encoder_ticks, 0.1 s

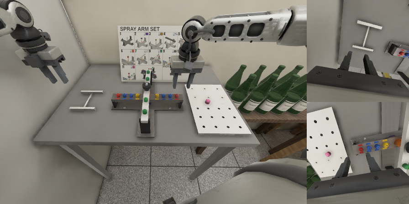R joints 112 56 -114 103 -80 81 63, 443 -275 110, 0 0 -100, 32 95 0, 48. L joints 100 19 -101 46 102 -92 5, 600 194 147, -1 0 -100, -36 -93 0, 36. Torso joints 458. Base. Head -20 46. Camera 115 -27 418, 65 -24 -72, -34 -94 0
3319,2682,747,3218,1143,2974,2761,48,3188,2268,899,2571,3213,1006,2105,36,458,0,0,2048,1820,2576

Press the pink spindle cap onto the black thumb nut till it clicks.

3308,2749,749,3237,1115,2980,2491,48,3188,2269,899,2573,3213,1007,2106,36,459,0,0,2048,1821,2576
